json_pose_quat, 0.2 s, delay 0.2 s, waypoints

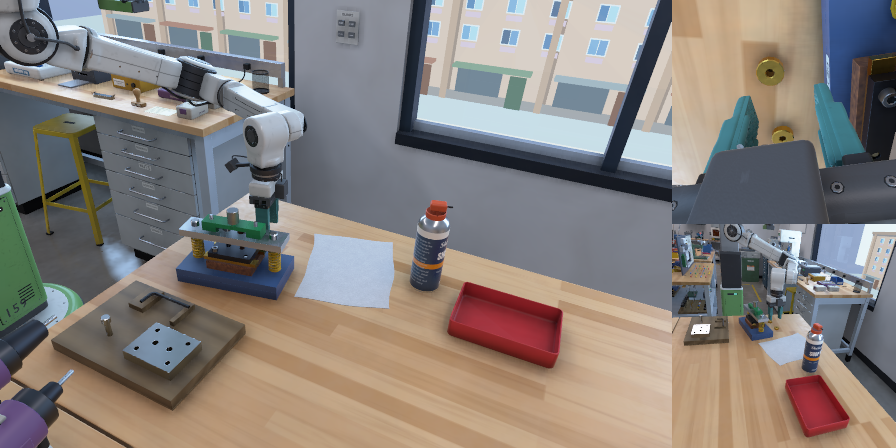R 783 153 81, 0 -1 -100, 18 -98 1, 49. Base. Camera 1285 -685 667, -31 80 -51, 92 39 4
{"arm": {"position": [0.783, 0.153, 0.081], "rotation": [0.003, 0.996, 0.093, -0.001], "gripper": 0.049}, "base": [0.000, 0.000, 0.000]}

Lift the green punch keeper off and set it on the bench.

{"arm": {"position": [0.773, 0.094, 0.181], "rotation": [0.003, 0.995, 0.100, -0.003]}}
